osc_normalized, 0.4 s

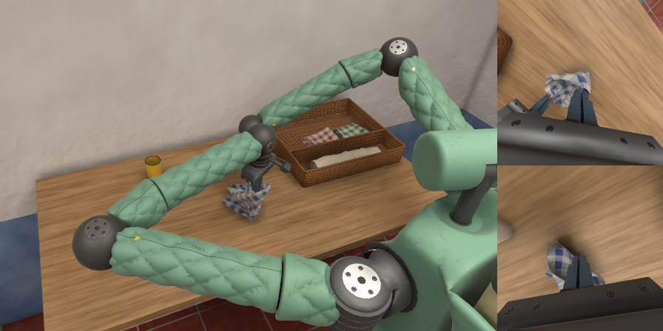R 720 120 68, -2 3 -100, -30 -95 -2, 2. L 587 171 152, 13 -6 -99, -38 92 -10, 2. Base. Camera -225 696 1019, 67 -40 -63, -49 -87 4

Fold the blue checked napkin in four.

[0.011, -0.053, 0.304, -0.021, 0.009, -0.394, 0.97, 0.078, 0.199, 0.193, -0.067, 0.071, 0.275, 0.98, 0.000, 0.000, 0.000]
